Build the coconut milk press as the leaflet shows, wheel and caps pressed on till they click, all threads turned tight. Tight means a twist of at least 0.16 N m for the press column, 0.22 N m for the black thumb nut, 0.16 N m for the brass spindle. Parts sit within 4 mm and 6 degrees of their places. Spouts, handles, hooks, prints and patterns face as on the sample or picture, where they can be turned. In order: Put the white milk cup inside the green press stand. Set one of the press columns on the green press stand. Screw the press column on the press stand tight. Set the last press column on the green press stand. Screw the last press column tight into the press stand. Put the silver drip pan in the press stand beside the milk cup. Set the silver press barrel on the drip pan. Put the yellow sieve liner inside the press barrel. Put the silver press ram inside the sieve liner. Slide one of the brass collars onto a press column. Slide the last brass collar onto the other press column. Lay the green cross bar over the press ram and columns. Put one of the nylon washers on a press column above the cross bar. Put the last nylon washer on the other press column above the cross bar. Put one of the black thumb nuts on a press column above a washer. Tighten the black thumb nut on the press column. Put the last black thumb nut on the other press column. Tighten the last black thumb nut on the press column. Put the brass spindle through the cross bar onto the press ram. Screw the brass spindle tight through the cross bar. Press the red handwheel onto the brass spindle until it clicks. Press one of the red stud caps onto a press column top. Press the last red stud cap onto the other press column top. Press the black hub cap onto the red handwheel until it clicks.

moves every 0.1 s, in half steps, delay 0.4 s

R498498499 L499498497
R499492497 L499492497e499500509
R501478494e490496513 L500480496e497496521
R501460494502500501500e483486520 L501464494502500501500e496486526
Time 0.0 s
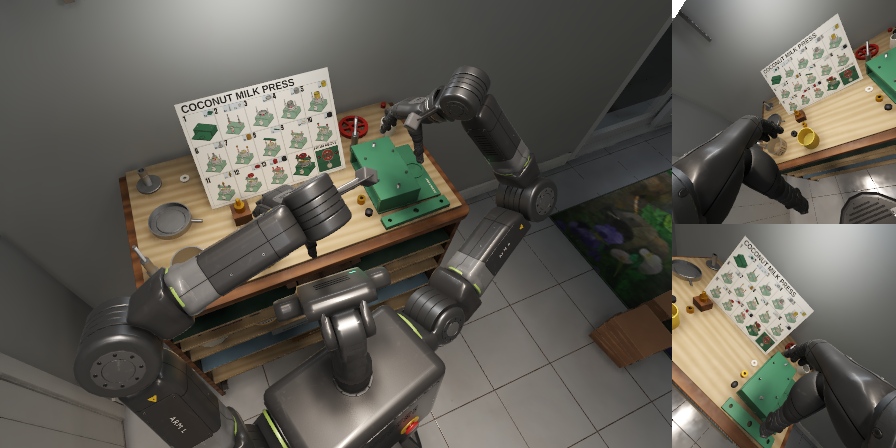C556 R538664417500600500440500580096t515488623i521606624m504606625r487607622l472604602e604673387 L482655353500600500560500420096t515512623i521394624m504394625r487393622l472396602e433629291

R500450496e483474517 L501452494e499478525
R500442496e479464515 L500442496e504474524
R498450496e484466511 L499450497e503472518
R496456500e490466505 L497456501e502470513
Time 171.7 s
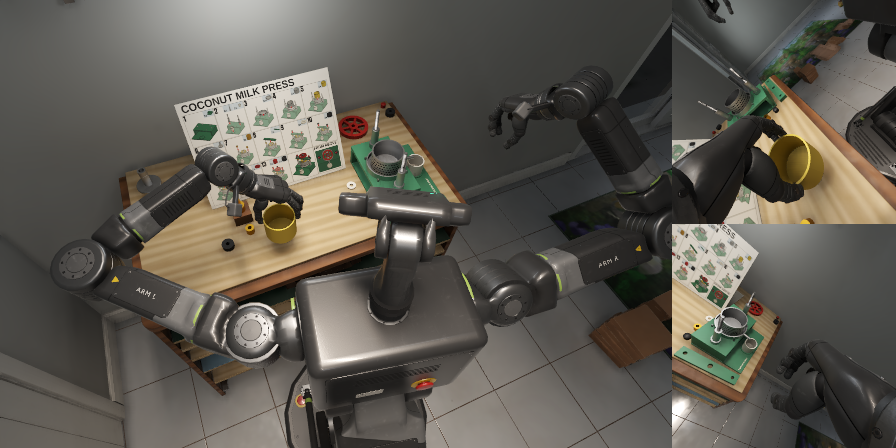C556 R596663422500600500463500593028t515525624i524568625m507568625r490540566l478540559e653659357 L468706397500600500404500473075t515496625i524406626m507407626r490458557l478458551e390666336

L580468562502488501500
L578466561501490498500
L575468561501490498500
L577468562503488499500e578470556
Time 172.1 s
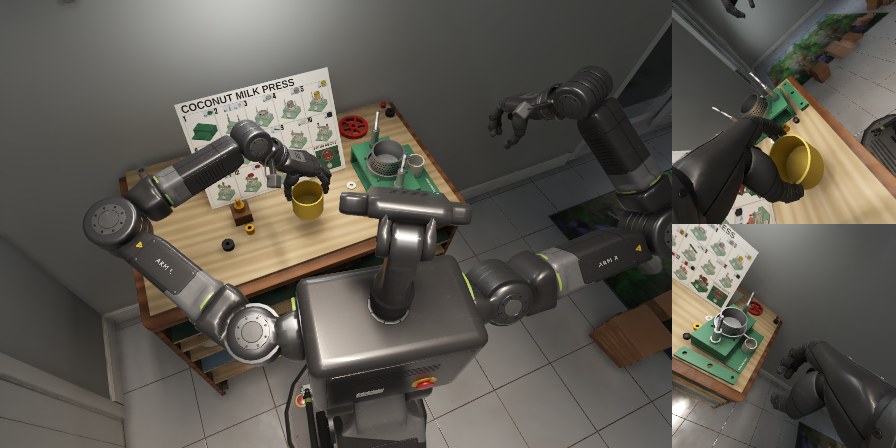C556 R596663423500600500463500593028t515525624i524568625m507568625r490540566l478540559e653659357 L485699411500600499407500465075t515496625i524406626m507407626r490457556l478458551e400660355

L577468562502488501500e582468549
L575466561502488501500e587472545
L577466562503488499500e590476540
L577470562503490499500
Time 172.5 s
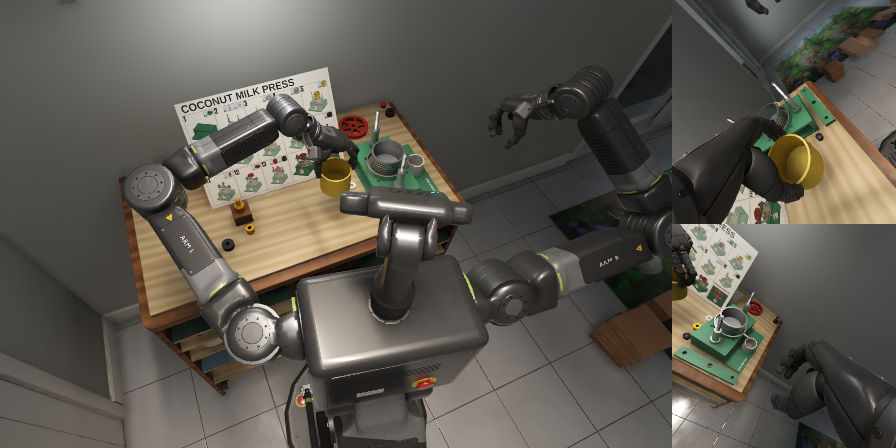C556 R596664423500600500463500593028t515525624i524568625m507568625r490540566l478540559e653659357 L503692425500600499410500457075t515496625i524406626m507407626r490457556l478458551e416654370

L575472561501490498500
L568480555
L560492548503496499500
L542506535
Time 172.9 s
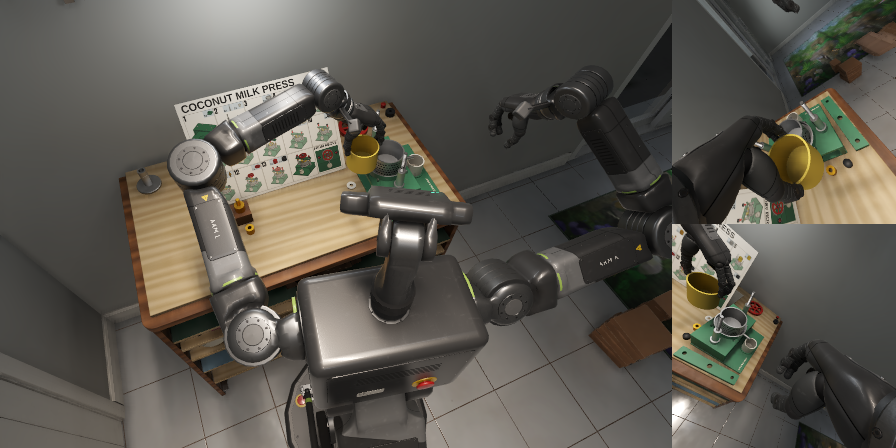C556 R596663423500600500463500593028t515525624i524568625m507568625r490540566l478540559e653659357 L521686439500600499414499449075t515496625i524406626m507407626r490457556l478458551e435648380

L527516521
L510522511
L501520503
L498512496e502498501
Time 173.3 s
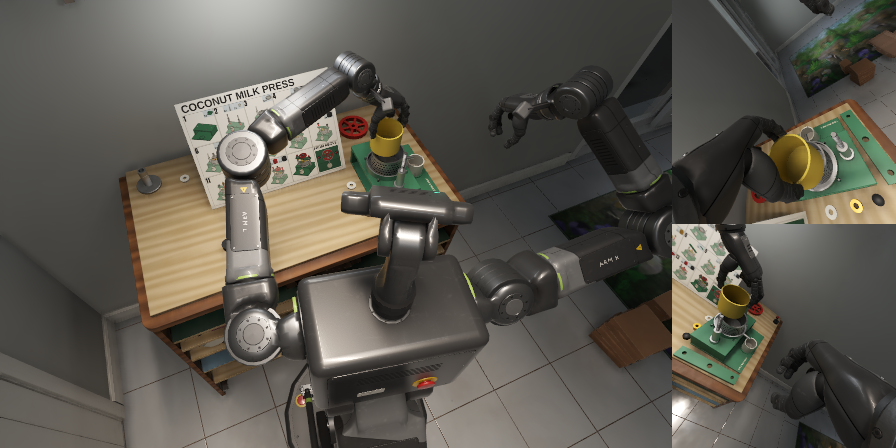C556 R596664423500600499463500593028t515525624i524568625m507568625r490540566l478540559e653659357 L536683451500600499416500446075t515496625i524406626m507407626r490457556l478458551e456648386

hold
L499496497
hold
Lt499486500
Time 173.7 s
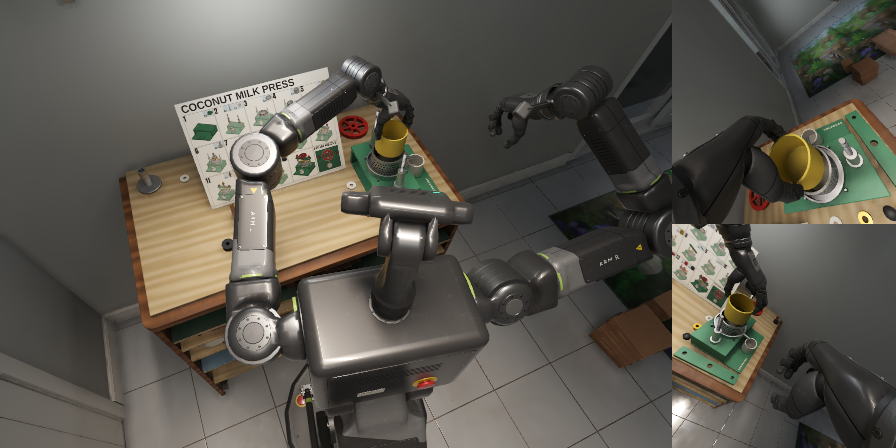C556 R596663423500600499463500593028t515525624i524568625m507568625r490540566l478540559e653658357 L538688453500600500416500446075t515496625i524406626m507407626r490457556l478458551e461651388

hold
hold
hold
hold
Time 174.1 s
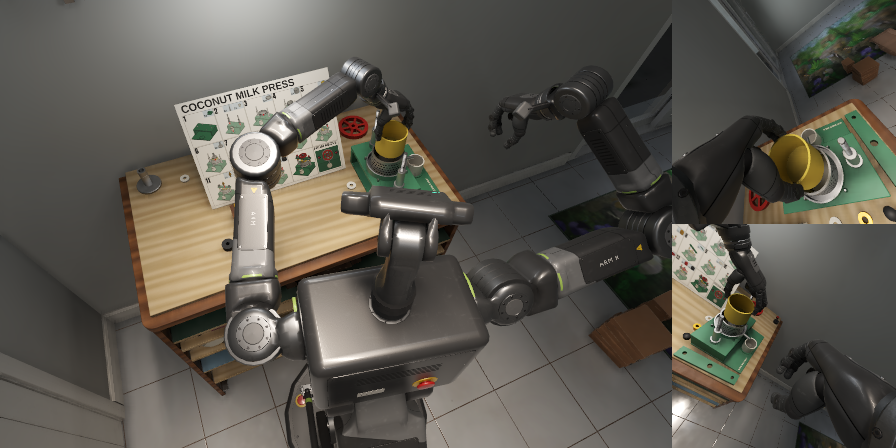C556 R596663423500600500463500593028t515525624i524568625m507568625r490540566l478540559e653659357 L538688453500600500416500446075t515496625i524406626m507407626r490457556l478458551e461650388

L497496493
hold
hold
hold
hold
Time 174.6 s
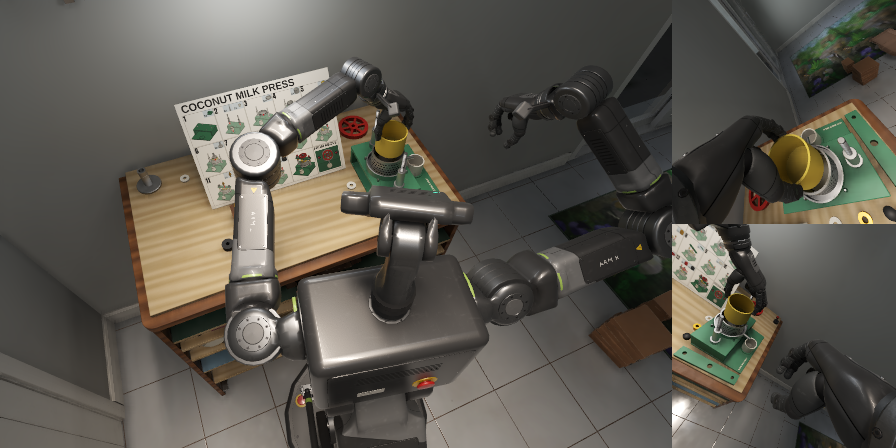C556 R596664423500600499463500593028t515525624i524568625m507568625r490540566l478540559e653659357 L538688453500600500416500446075t514496625i524406626m507407626r490457556l478458551e461650388

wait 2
L496502495498500499500
L494508494
L494510494498500499500
L496508495
L497506498
L498504499t501486500
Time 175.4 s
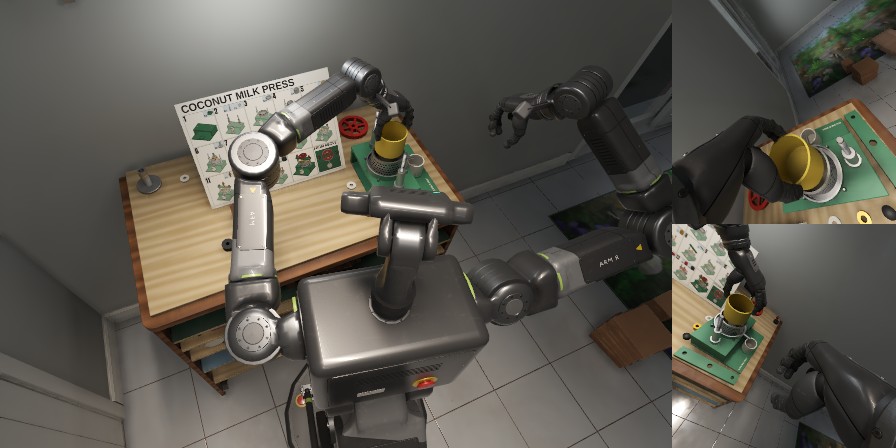C556 R596663423500600499463500593028t515525624i524568625m507568625r490540566l478540559e653659357 L538689452501600499416500446075t514496625i524406626m507407626r490457556l478458551e460651388

L499502497
hold
hold
hold
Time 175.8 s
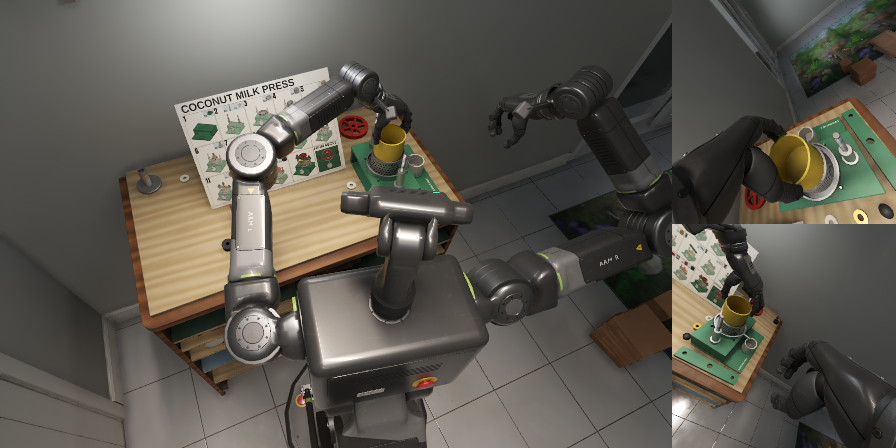C556 R596663423500600499463500593028t515525624i524568625m507568625r490540566l478540559e653659357 L537691452501600499416500446075t514496625i524406626m507407626r490457556l478458551e459652388

hold
L497506498
L497516498
L498530496
L499540497
